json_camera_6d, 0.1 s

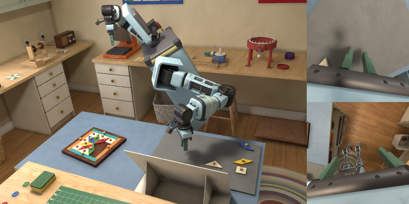R -282 -422 1905, 8 87 48, -11 -47 88, 110. L 161 231 1429, 8 87 49, -23 -46 86, 26. Base. Camera 971, -8 -87 -48
{"right": {"position": [-0.282, -0.422, 1.905], "rotation": [-0.990, 0.125, -0.061, -0.113, -0.471, 0.875], "gripper": 0.110}, "left": {"position": [0.161, 0.231, 1.429], "rotation": [-0.970, 0.179, -0.162, -0.228, -0.460, 0.858], "gripper": 0.026}, "base": [0.000, 0.000, 0.000]}

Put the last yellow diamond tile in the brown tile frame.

{"right": {"position": [-0.282, -0.422, 1.904], "rotation": [-0.990, 0.125, -0.061, -0.113, -0.471, 0.875], "gripper": 0.110}, "left": {"position": [0.212, 0.236, 1.413], "rotation": [-0.964, 0.190, -0.185, -0.254, -0.451, 0.856], "gripper": 0.026}, "base": [0.000, 0.000, 0.000]}
